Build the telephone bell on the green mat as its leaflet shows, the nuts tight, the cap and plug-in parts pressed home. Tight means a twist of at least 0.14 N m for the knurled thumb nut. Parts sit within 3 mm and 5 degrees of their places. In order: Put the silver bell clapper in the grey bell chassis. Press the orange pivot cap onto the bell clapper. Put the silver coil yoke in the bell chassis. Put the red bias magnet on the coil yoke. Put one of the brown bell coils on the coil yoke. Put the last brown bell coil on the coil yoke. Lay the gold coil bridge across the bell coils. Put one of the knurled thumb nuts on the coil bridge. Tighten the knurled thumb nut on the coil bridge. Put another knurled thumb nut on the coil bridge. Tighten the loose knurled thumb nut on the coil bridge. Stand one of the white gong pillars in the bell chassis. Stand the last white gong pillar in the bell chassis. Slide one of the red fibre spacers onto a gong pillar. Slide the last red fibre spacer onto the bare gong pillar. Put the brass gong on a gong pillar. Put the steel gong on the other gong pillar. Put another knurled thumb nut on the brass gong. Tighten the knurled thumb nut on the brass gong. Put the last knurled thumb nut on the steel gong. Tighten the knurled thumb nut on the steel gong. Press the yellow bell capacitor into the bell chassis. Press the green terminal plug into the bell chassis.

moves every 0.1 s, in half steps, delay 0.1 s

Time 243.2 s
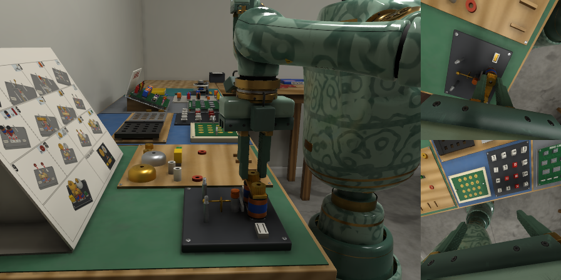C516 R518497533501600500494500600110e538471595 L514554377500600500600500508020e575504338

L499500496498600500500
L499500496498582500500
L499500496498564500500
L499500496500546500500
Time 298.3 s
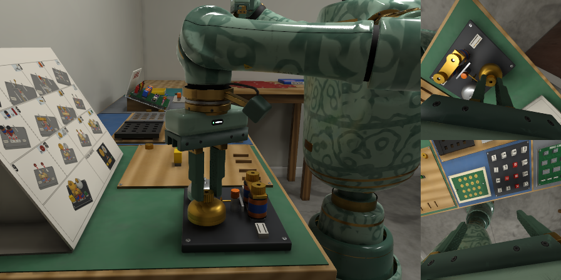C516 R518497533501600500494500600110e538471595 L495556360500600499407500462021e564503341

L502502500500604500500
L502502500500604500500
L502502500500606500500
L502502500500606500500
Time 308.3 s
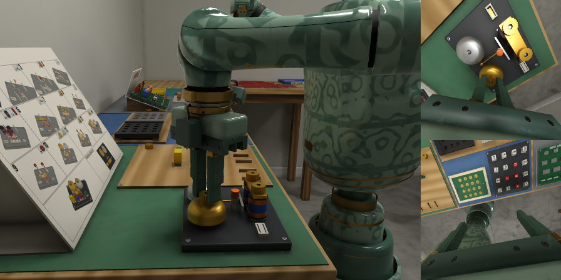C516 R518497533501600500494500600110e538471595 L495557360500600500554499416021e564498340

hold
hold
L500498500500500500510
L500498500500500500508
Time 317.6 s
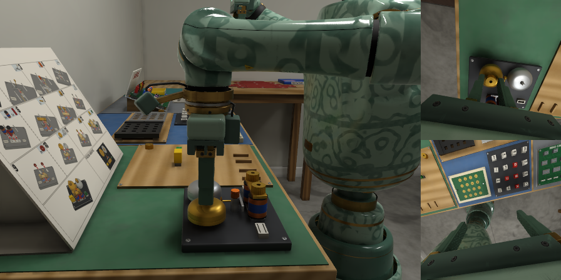C516 R518497533501600500494500600110e538471595 L495557360500600499482501598029e565502340

L500500500500390500500
L500498500500390500500e500500500
L502498500500390500500
L502498500500390500500
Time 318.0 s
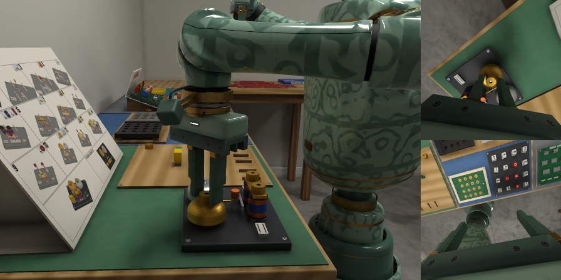C516 R518497533501600500494500600110e538471595 L495557360500600499415501553029e564503340

L502500500500390500500
L500500500500390500500
L500500500500390500500
L500500500500390500500
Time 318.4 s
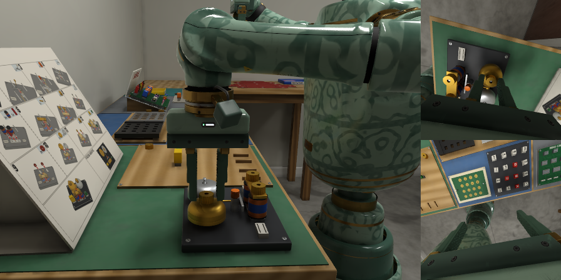C516 R518497533501600500494500600110e538471595 L495557360500600499404500473029e564505341

L502498502500390500500
L502498502500390500500
L500500500500392500500
L500500500500394500500
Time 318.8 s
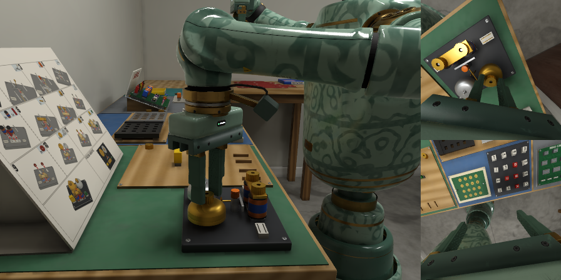C516 R518496533501600500494500600110e538471595 L495557360500600499454500411029e564507341

L500500500500426500500e502500500
L500498500500470500500
L502498500
L502500502500500500487
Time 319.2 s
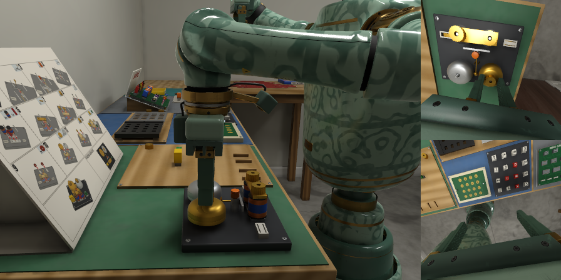C516 R518496533501600500494500600110e538471595 L495556360501600499496499400029e564507341

hold
hold
hold
L500498500500504500500
L500498500500538500500
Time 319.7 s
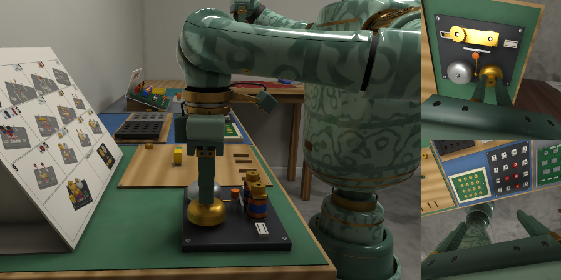C516 R518497533501600500494500600110e538471595 L495557360501600499496499400021e564507341

L500498500500580500500
L500498500500604500500
L500498500500610500500
L500498500500610500500
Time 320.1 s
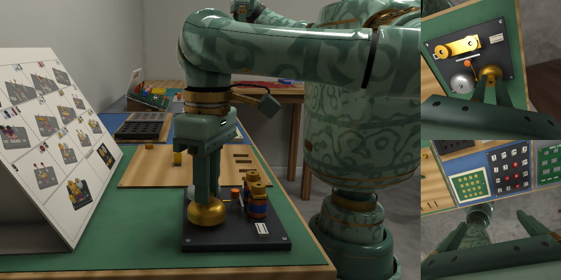C516 R518497533501600500494500600110e538471595 L495557360501600499448500414021e564506341

L500498500500610500500
L500498500500610500500
L500498500500610500500
L500498500500610500500
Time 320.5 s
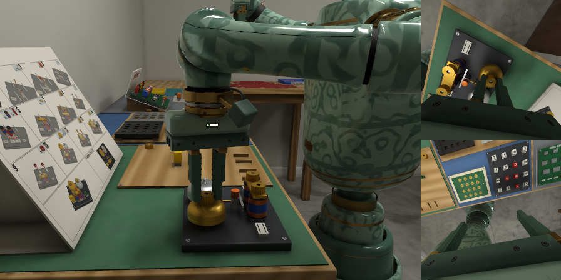C516 R518496533501600500494500600110e538471595 L495557360500600499400500490021e564504341

L500498500500610500500
L502498500500610500500
L502498500500610500500
L502498500500610500500
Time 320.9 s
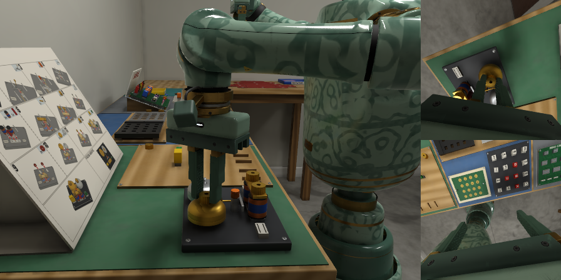C516 R518497533501600500494500600110e538471595 L495557360500600499426501567021e565503340

L502498500500610500500
L502500500500610500500
L502500500500610500500
L502500500500610500500
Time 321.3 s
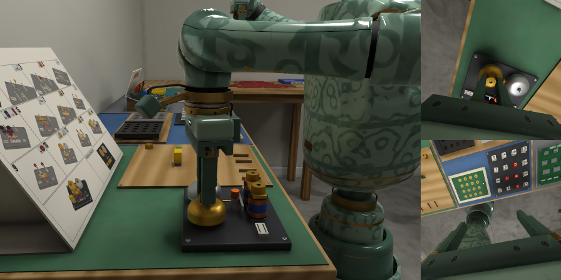C516 R518497533501600500494500600110e538471595 L495557360500600500499500600021e565501340

L502500500500610500500
L502500500500610500500
L502500500500610500500
L502500500498610500500e498488500
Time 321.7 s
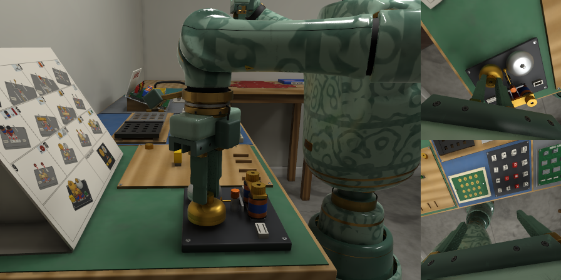C516 R518497533501600500494500600110e538471595 L495557360500600500565500576021e565501340

L502500500498610500500
L502500500500610500500
L502500500500610500500
L502500498500610500500
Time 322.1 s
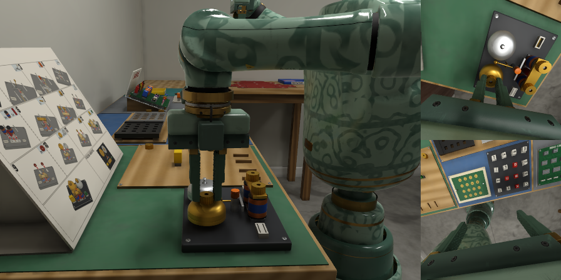C516 R518497533501600500494500600110e538471595 L495557360500600500600500493021e565499340

L500500498500612500500
L500500498498610500500
L500500500498606500500
L500500500500572500500
